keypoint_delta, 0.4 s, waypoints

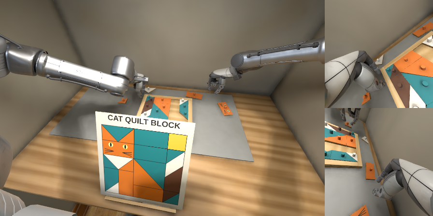R 276 456 584, -1 100 0, -68 -1 74, 11, tips 15 31 134, 16 70 136, 7 46 80, -11 43 71. L -113 453 554, -1 100 0, -19 -1 -98, 11, tips 15 -31 134, 16 -70 135, 7 -47 80, -11 -43 71. Base. Camera 543, 0 71 70, 100 1 0

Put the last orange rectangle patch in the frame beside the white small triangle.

R494499501498499503504499496t500500500i500500500m500500500r500500499 L494501501502501504501501495t500500500i500500500m500500500r500500499 B500501500
